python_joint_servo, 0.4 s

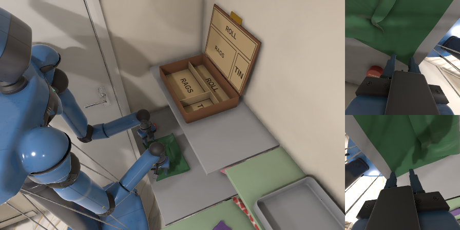R joints -24 0 107 0 -107 -48, 404 -69 46, 0 1 -100, 95 -31 0, 37. L joints -11 -4 111 0 -107 -61, 404 152 45, 1 -1 -100, -95 -31 0, 37. Torso joints 670. Base. Camera 303 -669 1196, 20 63 -75, 93 -36 -5
right.servo_j([-0.421, 0.008, 1.861, 0.006, -1.864, -0.830])
right.gripper.move(0.037)
left.servo_j([-0.191, -0.063, 1.935, 0.004, -1.865, -1.063])
left.gripper.move(0.037)
torso.move(0.670)
base.move(0.000, 0.000, 0.000)

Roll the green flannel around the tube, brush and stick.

right.servo_j([-0.449, -0.015, 1.877, 0.003, -1.855, -0.512])
left.servo_j([-0.217, -0.092, 1.957, 0.001, -1.857, -0.749])
